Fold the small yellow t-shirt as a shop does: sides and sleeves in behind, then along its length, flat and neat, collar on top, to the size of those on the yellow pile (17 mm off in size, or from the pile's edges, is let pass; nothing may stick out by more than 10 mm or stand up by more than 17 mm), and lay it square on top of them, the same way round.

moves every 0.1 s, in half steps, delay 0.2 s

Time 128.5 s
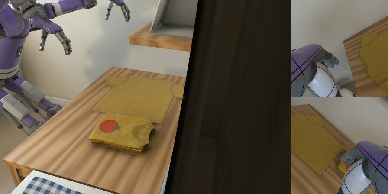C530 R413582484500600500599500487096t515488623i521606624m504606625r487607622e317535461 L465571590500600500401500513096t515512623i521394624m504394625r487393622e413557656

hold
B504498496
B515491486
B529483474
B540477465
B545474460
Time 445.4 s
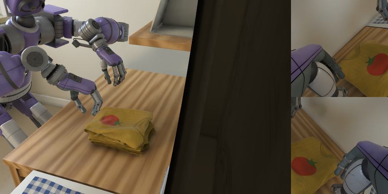C530 R460608412515599504598484514019t515530624i521563625m504563625r487564622e362584379 L474608465511599489421516560018t515470625i521437626m504437625r487436622e471582556

R517510474501480485500 L531510513492520488500
R515510474501480485500 L529510512490518489500
R515510476502482487500 L527510512491518490500
R516510478502484487500 L526512510491518492500
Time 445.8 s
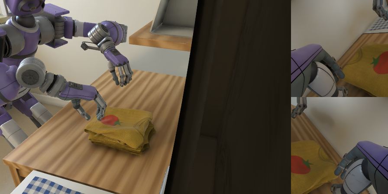C530 R464610406525596508592473529019t515530624i521563625m504563625r487564622e359586379 L481610468518596481433527570018t515470625i521437626m504437625r487436622e468586568

R516514478502482487500 L528514510491516490500
R516518478502480487500 L528516510491516490500
R516518478504482486500 L526520510489518491500
R518522477504482486500 L528522510489520491500
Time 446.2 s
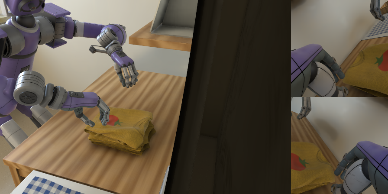C530 R468613402533593514584464540019t515530624i521563625m504563625r487564622e360590380 L487613470522593472445536576018t515470625i521437626m504437625r487436622e464589577

R519524475504480486500 L528524510489518491500
R519526475506480487500 L531524511487518492500
R519526475506480487500e533528512 L531524511487518492500
R518524477506482487500e535522512 L528524510487518492500
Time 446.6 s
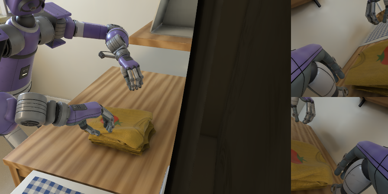C530 R472618397539589524574454550019t515530624i521563625m504563625r487564622e365596382 L493618472523589461459546579018t515470625i521437626m504437625r487436622e460591584

R519522479506484487500 L526524509487516494500
R517522480506484487500 L525522507488514495500
R515522482505486490500 L521520506488514495500e508462499
R513518483504490492500 L516518503491512497500e515442493
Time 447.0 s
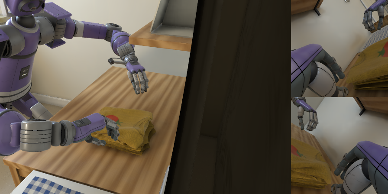C530 R476623392544583534562444556019t515530624i521563625m504563625r487564622e374601385 L499623473522584450471555579018t515470625i521437626m504437625r487436622e458590587

R511514488504492494500 L516512505492508496500
R506510492503492497500 L514508504495506497500
R503506497 L508506506
R502502499500498500500 L503504503
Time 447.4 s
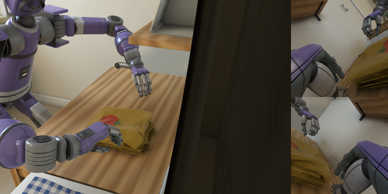C530 R478626390545580540555440558019t515530624i521563625m504563625r487564622e382603388 L503626474521580443478560577018t515470625i521437626m504437625r487436622e461578584

R499502498500500500500 L500504500500500500500
hold
hold
R503498501499502503500t500497500i500504500m500503500r500503500 L499498498t500502500i500497500m500498500r500498500
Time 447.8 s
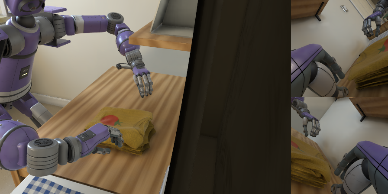C530 R479626390545579541554439558019t515530624i521563625m504563625r487564622e383603388 L503626474521579443479561577018t515470625i521437626m504437625r487436622e462577584

R505496503499504503500t500494500i500506500m500506500r500506500 L500496494503498501500t500506500i500494500m500494500r500494500
R508494504497506505500 L500494487508496504500i500494500
R509494508494508508500 L501494485508492506500
R514490510493510511500 L503490484510490505500
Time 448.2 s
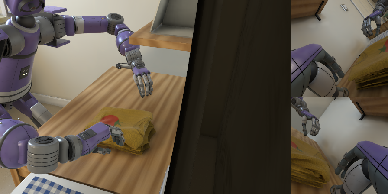C530 R480625390544581538557441557028t515525624i521568625m504568625r487569622e382602388 L503625473521581445477558578027t515474625i521432626m504432625r487432622e462579584

R516486512493512511500 L506490486513488506500
R516486512494514513500 L506486479513486508500
R517488513494516514500 L505486475514484510500
R519488515494518514500 L507488475514484510500
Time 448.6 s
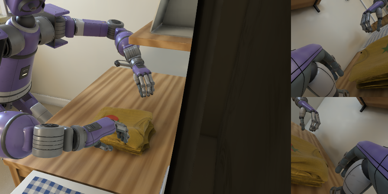C530 R483623392540587530567450555030t515524624i521569625m504569625r487570622e381600387 L504623469520587455467550580030t515476625i521431626m504431626r487431622e463586581

R519488515493518517500 L507488475514484510500
R517490513495516516500 L505490475512486511500
R515492514495514516500 L504492473512486511500
R516494516495516518500 L504494473513484513500
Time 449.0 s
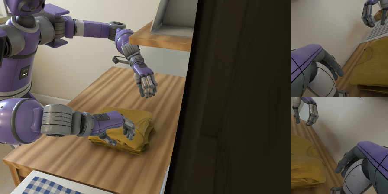C530 R486621395532592521579461547030t515524624i521569625m504569625r487570622e382595386 L505621465517592466454538580030t515476625i521431626m504431626r487431622e466585573

R518496517495516518500 L505496475513484513500
R519498521496518520500 L506496473513482515500
R520498523497520522500 L507498468514480519500
R519498521497522522500 L509498468514478519500
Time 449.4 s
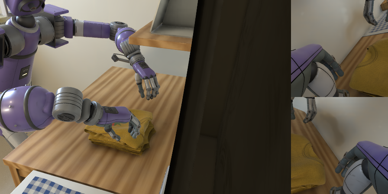C530 R490620399521597515589475538030t515524624i521569625m504569625r487570622e387590386 L506620459511597477440525576030t515476625i521431626m504431626r487431622e470583562

R522498522499522523500e538470513 L509498468515476520500
R522498524500522525500 L509498468515476520500
R522498522500522525500 L509500468513478521500
R522500522502522525500 L509500468511478522500
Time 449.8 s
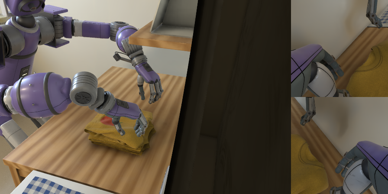C530 R494620404505599511597493523030t515524624i521569625m504569625r487570622e395585389 L508620453498599488425506566030t515476625i521431626m504431626r487431622e472579548

R522502522501522523500 L507502470511478522500
R519504521501520523500 L507502470509478520500
R519502519503518522500 L508502472507480521500
R518504515504516520500 L507504477506482519500
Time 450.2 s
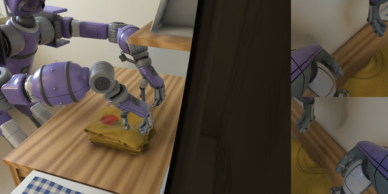C530 R497620408489599513599511507030t515524624i521569625m504569625r487570622e406580396 L509620446483598495416488553030t515476625i521431626m504431626r487431622e471577533

R515506514504514518500 L507506481505486515500
R511506509503510516500 L504508486504490513500
R509508508502506514500 L503508491504494511500
R506512504501502510500 L503512495502498508500
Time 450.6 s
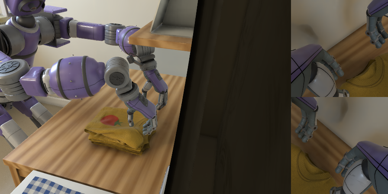C530 R500621411476596518597524497030t515524624i521569625m504569625r487570622e414578404 L509622442470595496413475543030t515476625i521431626m504431626r487431622e468576522

R503516503501500508500 L501518497502500506500
R501522502501500508500 L499524498502500506500
R501528502501500510500 L499528498
R501532502501500508500 L499530498501500504500
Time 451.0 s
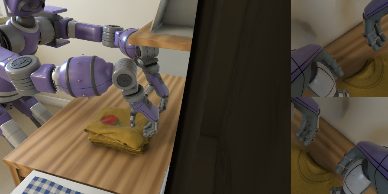C530 R501625412470593519595532496030t515524624i521569625m504569625r487570622e419578409 L510625441465594497414469541030t515476625i521431626m504431626r487431622e467577518

R501532502500500506500 L499532498504498505500
R500530500500500506500 L497530499
R501526502499500504500 L497528499501500502500
R501520502499500503500 L500520500
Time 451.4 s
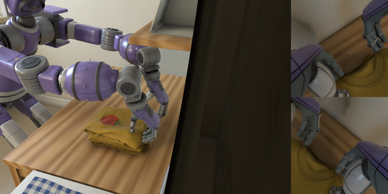C530 R500632413464591519593537496030t515524624i521569625m504569625r487570622e422580415 L509632441462593499415466540030t515476625i521431626m504431626r487431622e466581515

R500514500501500502500 L499514498501500502500
R500506500 L500506500
hold
hold
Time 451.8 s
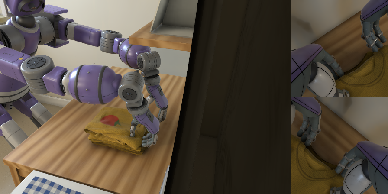C530 R500635413463591520592539496030t515524624i521569625m504569625r487570622e424581417 L509635441461592499416465540030t515476625i521431626m504431625r487431622e465582514

hold
R500500500501500502500t500502500i500498500m500497500r500497500 L500500500501500502500t500496500i500504500m500503500r500504500
R498500501499500504500t500504500i500496500m500495500r500495500 L498498501t500493500i500506500m500505500r500506500
R498498501499500504500r500495500 L496498501501500504500i500506500m500505500r500506500
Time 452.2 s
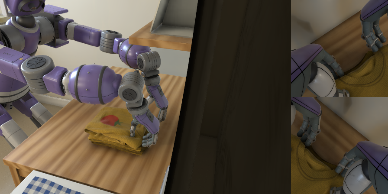C530 R500635413462590520592539496030t515524624i521569625m504569625r487570622e424580418 L509635441461592499416464540029t515475625i521431626m504431625r487431622e465582514

R496498499t500504500i500496500m500495500r500495500 Lt500494500i500506500m500505500r500506499
R496498499501500504500t500503500i500496500m500495500r500495500 L496498501501500504500t500495500i500506500m500505500r500506499
R495498497t500503500i500496500m500495500r500495500 L496496501503500503500t500495500i500506500m500505500r500506500
R499496503499500504500t500503500i500496500m500495500r500494500 L497496503503500503500t500495500i500506500m500506500r500505500
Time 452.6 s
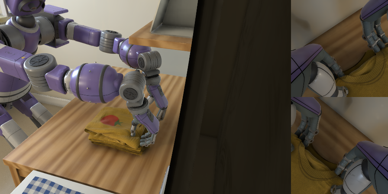C530 R499634413460589520591542496020t515529624i521564625m504563625r487563622e425580420 L508635441458591500417462540014t515468625i521439626m504438626r487439621e465582513

R496498499499500504500t500504500i500496500m500495500r500494500 L496498501501500504500t500495500i500507500m500506500r500505500
R496498501499500504500i500496500m500495500r500494500 L496498501501500504500t500494500i500507500m500506500r500505500
R496498499t500504500i500496500m500495500r500494500 L496498501t500494500i500508499m500506500r500505500
R496498501501500504500t500504500i500495500m500494500r500494500e505490517 L496496501501500504500t500493500i500508498m500506500r500505500
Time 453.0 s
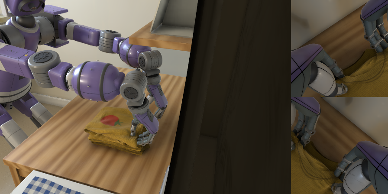C530 R499634413457588520589545496011t515533624i521559625m504557625r487556622e427578424 L507634442456590501418459539004t515464625i521445627m504445626r487445622e464581512

R494500500t500504500i500495500m500494500r500494500e510494518 L499498503501500504500t499491499m500506500r500505500
R500494500t500504500i500495500m500494500r500494500e504498507 L501498502501500504500t500489496i499508497m501503498r500505500
Rt500504500i500495500m500495500 L500500500t502473489i498516493m501507496
R499500498498500501500t500505500i500494499 L499500498503500501500t504461480i497524488m502511493
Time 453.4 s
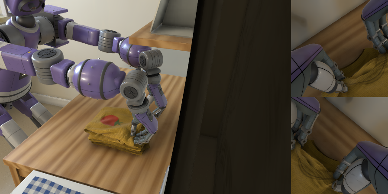C530 R498633413455587520589546496001t515536624i521554626m504550626r487549622e428577426 L507633442454589502419456539000t515463626i522447626m503449627r487451622e464580511

Rt500506500i500494499 Lt505457477i496527487m501513493
Rt500507500
Rt500508499i499496499
Rt500511496i499494498m501496497 Lm498512493
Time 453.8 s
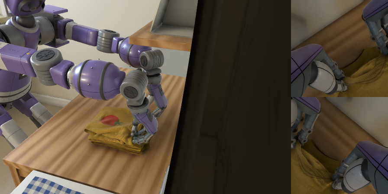C530 R498633413455587520589546496000t515538626i522551626m503549627r487547622e428577425 L507633442453588503419456538000t516462626i522448626m507449626r487453622e463580509

Rt502525489i498486494m501492495
Rt504537481i497479490m502488493
Rt505539478i496477488m502487492
Ri496481490m503487493
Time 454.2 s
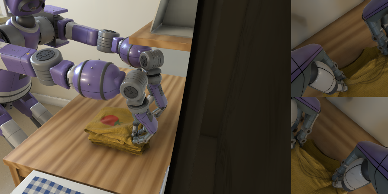C530 R498633413455587520589546496000t514542624i522547624m503548626r487547622e428577425 L507633442453588503419456538000t516462626i522448626m506450626r487453622e463580509

R500498500t506532481 L500498500
R500496500499500498500 L498496501497500499500
R498490501501500496500t506530482 L496490501497500497500
R494484500500500494500 L496484501499500496500
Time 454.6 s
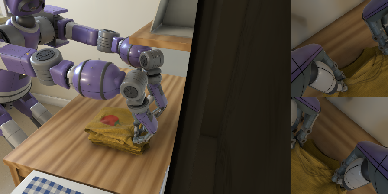C530 R498633413456588519589546496000t514549622i522547625m502549626r487547622e427578423 L507633442453588502419456538000t516462626i522448626m506450626r487453622e463580510

R492480502499500492500 L494478500498500494500
R492476501501500489500e466496448 L492476502496500493500
R492472502501500489500 L490472503495502491500
R492470502500500487500 L490470503495502491500e514482531
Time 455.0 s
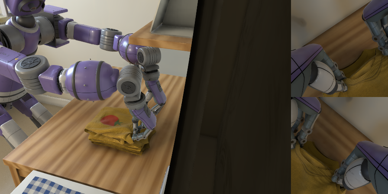C530 R497629413461590519591540496000t514549622i522547625m502549626r487547622e420579411 L506629442457590500417461539000t516462626i522448626m506450626r487453622e466579516

R492472501500500487500 L492470502496500493500
R492472501501500489500 L492472502496500493500
R494474502501500489500 L492476502498500492500
R494476502499500490500 L492478502498500492500
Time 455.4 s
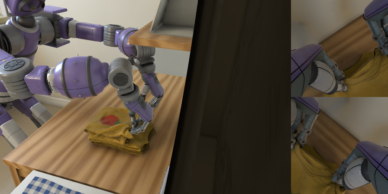C530 R495622413469593519595532496000t514549622i522547625m502549626r487547622e413578403 L504622443463593498415467541000t516462626i522448626m506450626r487453622e468576522

R494482500500500494500 L494482502496500495500
R496488501501500496500 L496488501497500497500
R500494500 L498494501
L500496500
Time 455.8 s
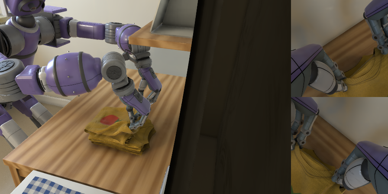C530 R494618414475595519596526496000t514549622i522547625m502549626r487547622e410577399 L503619443468594495413472541000t516462626i522448626m506450626r487453622e469575525

hold
hold
hold
R496496501499500498500 L496498501499500498500
R492492502499500496500 L492494502499500496500
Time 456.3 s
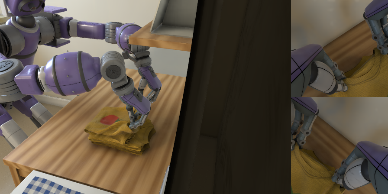C530 R494618414475595519596526496000t514549622i522547625m502549626r487547622e410577399 L503618443468594495413472541000t516462626i522448626m506450626r487453622e469575525

R488488502500500494500 L489488504498500494500
R485484505499500492500 L484482503498500492500
R478480505498500488500 L478480505496500489500
R475476506498500486500 L475478508496500487500
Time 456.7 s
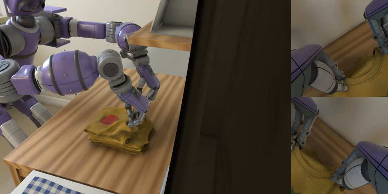C530 R493616414478596518597523496000t514549622i522547625m502549626r487547622e406577396 L501616443471595494412476542000t516462626i522448626m506450626r487453622e470574528

R475476506498500488500 L475476508496500489500
R475476508498500488500 L475476508496500489500
R477480507498500488500 L475480506494500489500
R477482505500500487500 L475482506494500489500
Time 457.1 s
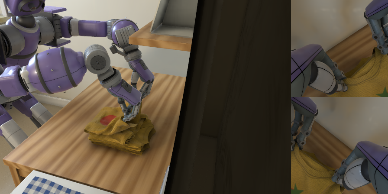C530 R488611415488598517599513495000t514549622i522547625m502549626r487547622e398577390 L496611445480598492411485542000t516462626i522448626m506450626r487453622e471572534

R478484505500500487500e467492481 L477484507494502489500
R478484505501500489500e467494483 L479486507497502490500e501488516
R477484505499498490500 L477486505497500490500e500486515
R474488504498498488500 L475484506494500489500
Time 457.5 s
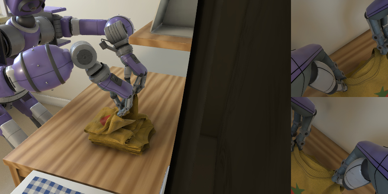C530 R483607416497599516600503495000t514549622i522547625m502549626r487547622e390576386 L491608446488599488410495543000t516462626i522448626m506450626r487453622e472570538

R474488504500500487500 L475486506494500489500
R477488505501500489500 L477488505495500491500
R479488507501500489500 L480490504495500491500
R483492505499500492500 L485492505496500493500
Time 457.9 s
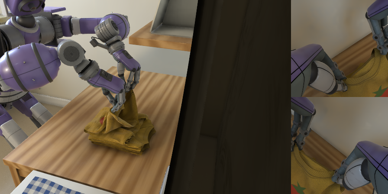C530 R478604418506599515600494496000t514549622i522547625m502549626r487547622e383577383 L486604447497599484410504543000t516462626i522448626m506450626r487453622e472569541

R486494502500500494500 L487494504498500494500
R492496501 L490496503
L496498499499500498500
hold
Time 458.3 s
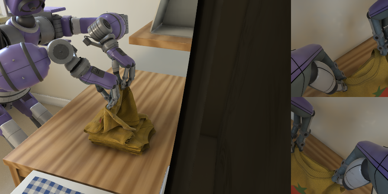C530 R475603418512598515599489496000t514549622i522547625m502549626r487547622e378578381 L483603448502598482410510543000t516462626i522448626m506450626r487453622e472569542

L500500500
hold
hold
hold
B497500500
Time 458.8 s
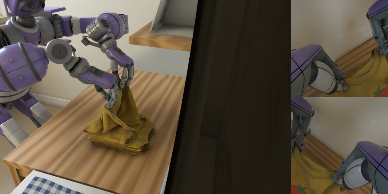C530 R475603418512598515599489496000t514549622i522547625m502549626r487547622e378577381 L483603448502598481410510543000t516462626i522448626m506450626r487453622e472569542

B488498500
B474496500
B460493500
B450491500
B444490501
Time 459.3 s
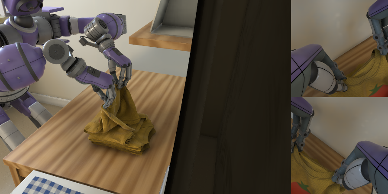C530 R468603420511598516599489496000t514549622i522547625m502549626r487547622e369577384 L476603450502598481410510543000t516462626i522448626m506450626r487453622e462569545

B442490501
B443490500
B448490500
B459492500
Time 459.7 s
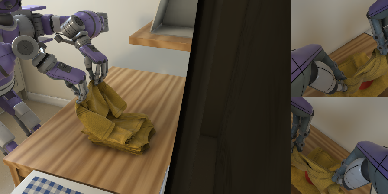C530 R444603426512598515599489496000t514549622i522547625m502549626r487547622e344577390 L451603455502598481410510543000t516462626i522448626m506450626r487453622e437569550

R506504498 B470495501
B484497500
hold
hold
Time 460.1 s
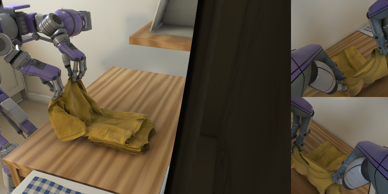C530 R426602430512598515599488496000t514549622i522547625m502549626r487547622e330578393 L434602459503598481410510543000t516462626i522448626m506450626r487453622e423569553

hold
hold
hold
hold
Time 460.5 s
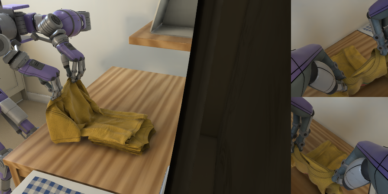C530 R427603429512598515599489496000t514549622i522547625m502549626r487547622e330577392 L435603459502598481410510543000t516462626i523448626m506450626r487453622e423569553

hold
hold
hold
hold
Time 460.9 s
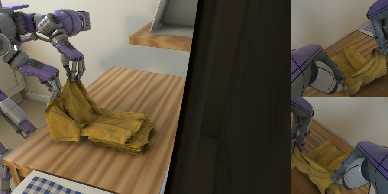C530 R426603430512598515599489496000t514549622i522547625m502549626r487547622e330577392 L434603459502598481410510543000t516462626i523448626m506450626r487453622e423569553

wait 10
R498502501499500498500 L498502501499500498500
R496506501 L496506501
R492510501501500496500 L492510502498500494500
R490514501499500492500 L487514504496500493500
R486518502499500490500 L485520505495500491500
